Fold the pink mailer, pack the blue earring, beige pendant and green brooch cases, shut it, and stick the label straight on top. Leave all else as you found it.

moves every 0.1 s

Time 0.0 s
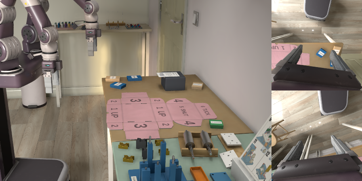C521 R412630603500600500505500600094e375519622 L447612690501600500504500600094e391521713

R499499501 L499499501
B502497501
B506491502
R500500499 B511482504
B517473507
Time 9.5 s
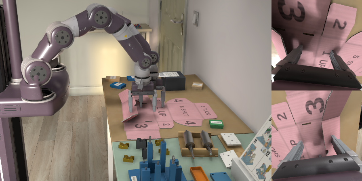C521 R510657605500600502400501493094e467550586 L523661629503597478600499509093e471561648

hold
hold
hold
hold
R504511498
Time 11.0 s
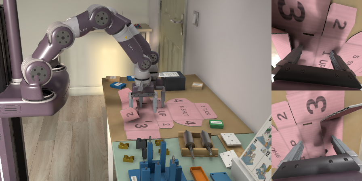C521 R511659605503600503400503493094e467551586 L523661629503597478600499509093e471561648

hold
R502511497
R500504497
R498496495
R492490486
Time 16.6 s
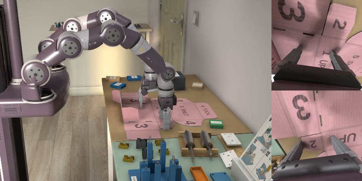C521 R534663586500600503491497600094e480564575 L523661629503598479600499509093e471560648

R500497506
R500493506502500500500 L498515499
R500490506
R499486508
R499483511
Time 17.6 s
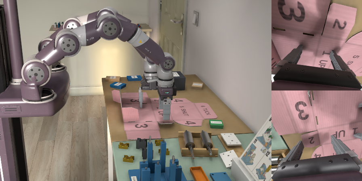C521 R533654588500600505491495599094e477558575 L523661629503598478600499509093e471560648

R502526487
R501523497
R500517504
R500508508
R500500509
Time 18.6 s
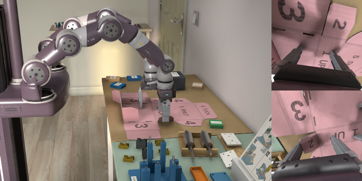C521 R533655591500600505491495599094e478560577 L523661629503598478600499509093e471560648

R499483521500500500486
R499489523
R499496523501500500469
R499504520
R500508516500500501487
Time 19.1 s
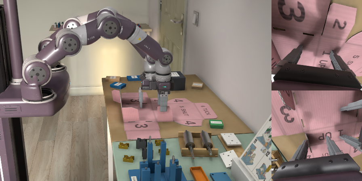C521 R532652603500600505491495599049e476559582 L523661629503598478600499509093e471560648

R500511512
R500514509
R500515508
R500516508
R500513506
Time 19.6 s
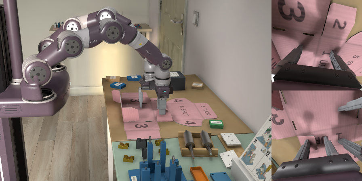C521 R532659608500600505491495599049e478564586 L523661629503598478600499509093e471560648

R500509503
R501505502
R501502500
R501495498
R500490496500500500531
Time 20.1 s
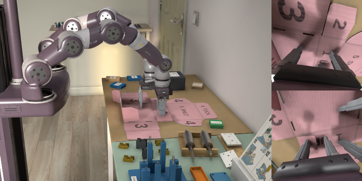C521 R531659607500600505491495599049e478565586 L523661629503598478600499509093e471560648

R493487492
R484488487498500500525
R474496482497500500500
R468507480496500500506
R468513481496500500500
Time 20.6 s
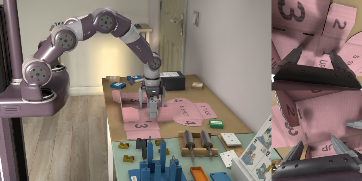C521 R519657599501600501491500600094e472554583 L523661629503598478600499509093e471560648

R473516484
R485516490498500501500
R495516496
R500515500
R500516500
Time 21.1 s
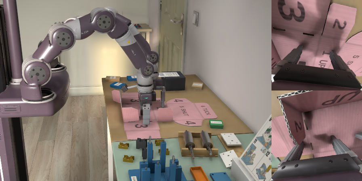C521 R513663595501600500491500600093e471554582 L523661629503598478600499509093e471561648

R500517500
hold
hold
L497500500499501501479
L494486501500501501460
R500517500498500500500 L482475507503500500500
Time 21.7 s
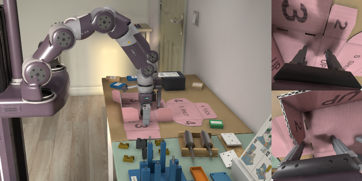C521 R513663595500600500491500600093e471554582 L521659629502598478600500508053e470558648

L467472515506500500482
L458476519507500501500
L455478520508500502482
L454479521509499502500
L454479521509499502491
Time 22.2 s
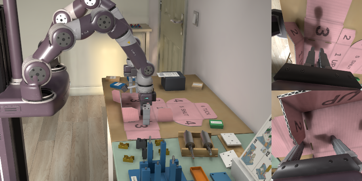C521 R513663595500600500491500600093e471554582 L499646639502600491600499509017e452538650

L453483518507500502500
L452489515506500502500
L451496511
L453504508
L467519505
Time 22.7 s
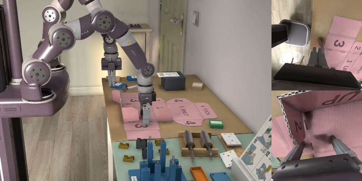C521 R513663595500600500491500600093e471554582 L472641646501600499600499509006e434528652

L483533503
L495542502500500503500
L506542504500500504518
L533528516500500499500
L556513526498500494540
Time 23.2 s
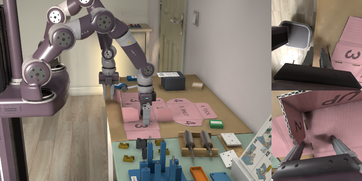C521 R513663595500600500491500600093e471554582 L473660649499600500600501509024e449539652

L547503513495500494531
L527497492493500495516
L514494476494500500500
L508494469497500505494
L507495468500500507500
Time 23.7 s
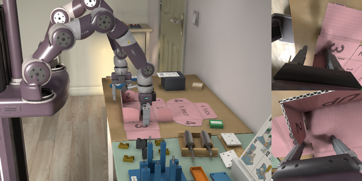C521 R513663595500600500491500600093e471554582 L487659644501600491600500509061e454542652

L506496470503500506479
L506497473505500503500
L505498477505501499481
R500517500 L505499482504501497500
L504499486502500497500
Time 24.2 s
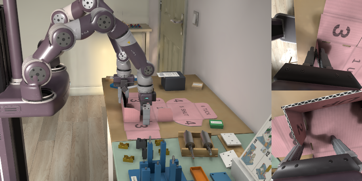C521 R513663595500600500491500600093e471554582 L489657631498600499600502509021e454543642

L503500492
L501501498500500499500
L501501500
L502501501500500500529
L506499502
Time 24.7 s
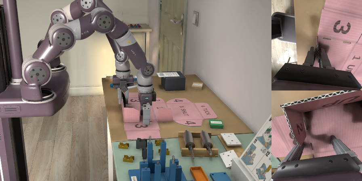C521 R513663595500600500491500600093e471554582 L489657629501600500600499509032e453542640

L509496503500500501540
L513491505500500501528
L517486506500500500511
L518484505
L517483504500499501505
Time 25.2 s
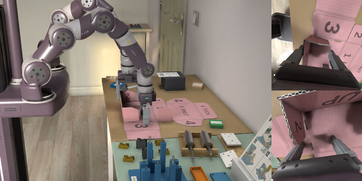C521 R513663595500600500491500600093e471554582 L495650631501600500600499509084e453541642

L512476503500495501500
L507470503500490500500
L510477507500483500500
L515489510500477501503
L520497512500474500500
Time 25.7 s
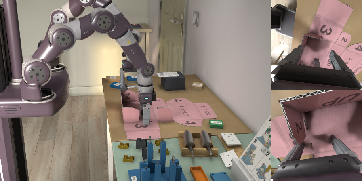C521 R513663595500600500491500600093e471554582 L501638634500600500594500533092e451537645

L522502513501473500500
L522504513501473500500
L522504513500473500500
L522506513500473500500
L521509512500474500500
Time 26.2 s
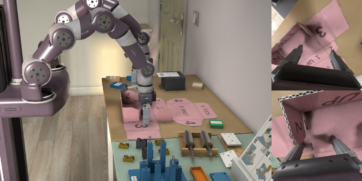C521 R513663595500600500491500600093e471554582 L512640641500600500565500576092e458543649

L521513511499474500500
L521517510499473500500
L521521510498473500500
L521523510498474500500
L520525510498474500500
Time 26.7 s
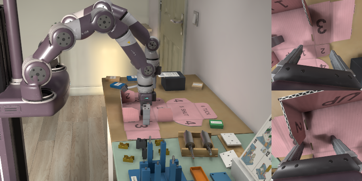C521 R513663595500600500491500600093e471554582 L523649647500600497520503598092e467553652

L519526509498475500500
L514524507499482500500
L508522504499490500500
L504519501
L502515500
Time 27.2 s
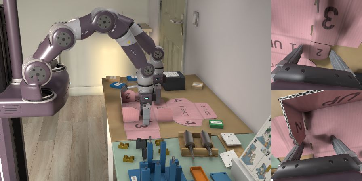C521 R513663595500600500491500600093e471554582 L529661650500600494491506599092e473564654

L501509500
hold
hold
L501503497
L501502494
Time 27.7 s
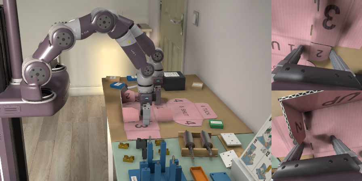C521 R513663595500600500491500600093e471554582 L529662650501600495491505599092e474565654

L501500494
L501497496
L501494496
L501491495
L501487493
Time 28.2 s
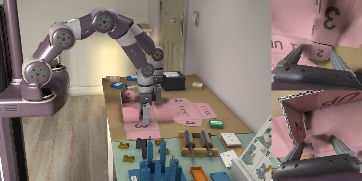C521 R513663595500600500491500600093e471554582 L529659649501600495491505599093e473563653

L502483490
L502480486499500500500
L502481484
L501493497
L500508513
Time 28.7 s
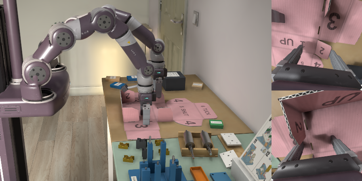C521 R513663595500600500491500600093e471554582 L529650645501600496491504599092e471558651

L500521518
L500527513
L501524503
L501517496
L502508493
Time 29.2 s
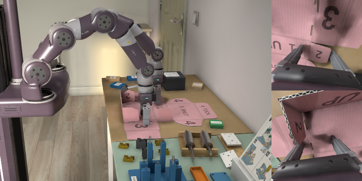C521 R513663595500600500491500600093e471554582 L529662649501600495491505599092e473564654

L502500492
L502494494
L502489495
L502485492
L503481489
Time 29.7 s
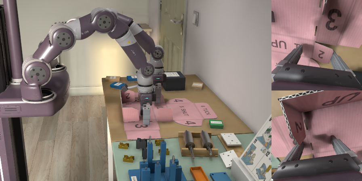C521 R513663595500600500491500600093e471554582 L529657646501600495491505599092e472562652

L503481484
L504484480500500500488
L505491478
L506497478500500501478
L506504482
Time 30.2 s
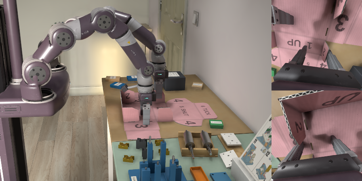C521 R513663595500600500491500600093e471554582 L530650636501600495491505599062e471560647

L506508486499501500486
L506512489
L505514491500500500500
L504516492
L503516493
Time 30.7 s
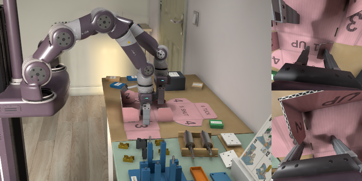C521 R513663595500600500491500600093e471554582 L532656629501600495491505599048e473566643

L502514495
L501510497
L501506499
L501502500
L501496502
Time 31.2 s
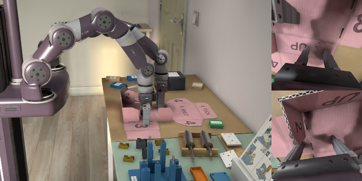C521 R513663595500600500491500600093e471554582 L532659628501600495491505599048e474569642

L502490505499500500506
L506486512
L511486521501500499490
L524494537504500495500
L534503547506500491474
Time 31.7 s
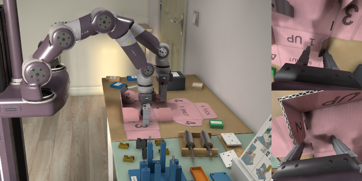C521 R513663595500600500491500600093e471554582 L537653637504600497491503600044e474567647

L525505533504500493500
L510503512
L503501502
hold
hold
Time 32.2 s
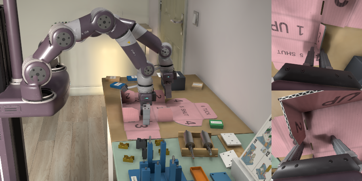C521 R513663595500600500491500600093e471554582 L543654646511599501491500600020e476569650

hold
hold
L502502500
L503502501
hold
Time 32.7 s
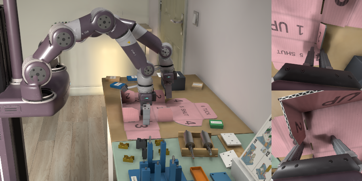C521 R513663595500600500491500600093e471554582 L544655646511599501491500600020e476569650

hold
hold
L498501500500500500480
L495501500
L494499500
L493498500500500500500
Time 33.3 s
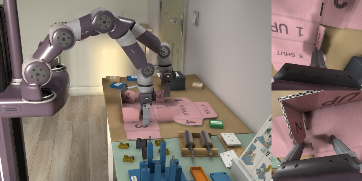C521 R513663595500600500491500600093e471554582 L542654646512599501491500600000e475567650

L491495500500500499500
L488492499500500498500
L484490498501500498500
L481489497501500498500
L477490497500500497500
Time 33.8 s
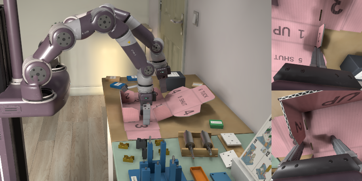C521 R513663595500600500490500599093e471553582 L537647645519598502492500600000e468555650

L475492497500500497500
L473496496500500497500
L473500496501500497500
L474504497501500498500
L477507498500500498500
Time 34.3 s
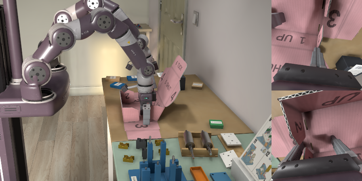C521 R513663595500600500490500599093e471554582 L524643644530595503492500600000e457543649

L482509499500499498500
L487510499500499499500
L493509500
hold
hold
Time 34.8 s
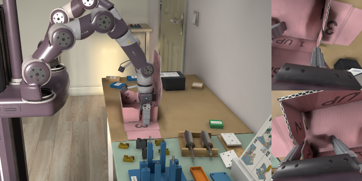C521 R513663595500600500490500599093e471554582 L518644643533594503491500600000e453541648

hold
R500510500499501500500
R500504499499500500471
R501501495
R501500490500500500460
